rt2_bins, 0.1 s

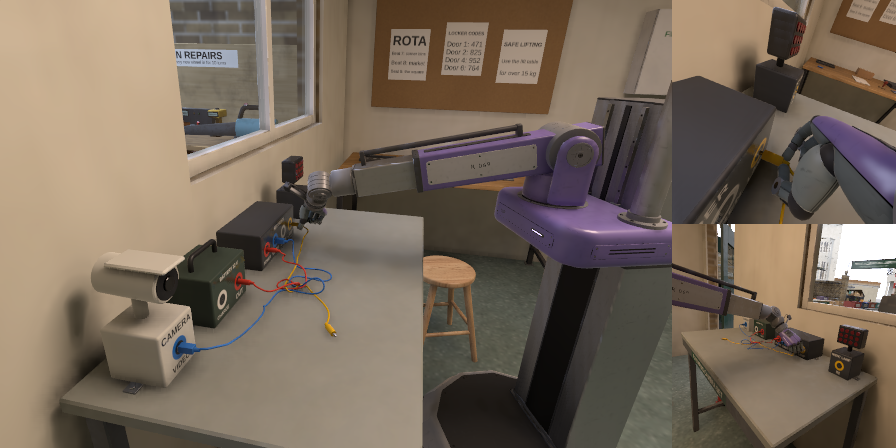R 683 -299 39, 36 -13 -92, -33 -94 0, 0, tips 17 37 105, 20 56 103, 7 33 77, -8 30 70, -17 30 63. Base. Camera 733 864 514, -13 -92 -37, -99 13 3

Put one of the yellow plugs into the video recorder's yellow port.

0 130 127 128 129 127 127 255 129 129 128 128 128 128 128 127 127 128 127 127 128 127 127 128 128 128
